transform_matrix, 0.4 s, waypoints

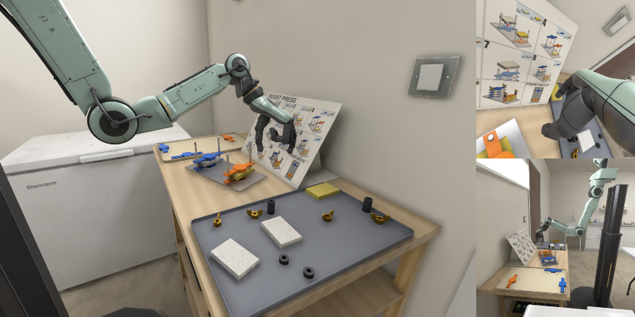R 636 -30 137, -2 0 -100, 79 -61 -2, 48, tips 20 10 149, 20 102 150, 8 52 90, -13 48 80. Base. Camera 247 -593 373, 39 84 -37, 90 -42 -2
matrix: 0.609 0.793 -0.019 0.636 0.793 -0.609 0.001 -0.030 -0.011 -0.016 -1.000 0.137; gripper: 0.048; thumb: 0.020 0.010 0.149; index: 0.020 0.102 0.150; middle: 0.008 0.052 0.090; ring: -0.013 0.048 0.080
base: 0.000 0.000 0.000

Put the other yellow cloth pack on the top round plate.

matrix: 0.161 0.987 0.001 0.716 0.987 -0.161 0.001 -0.127 0.001 0.001 -1.000 0.095; ring: -0.013 0.049 0.079
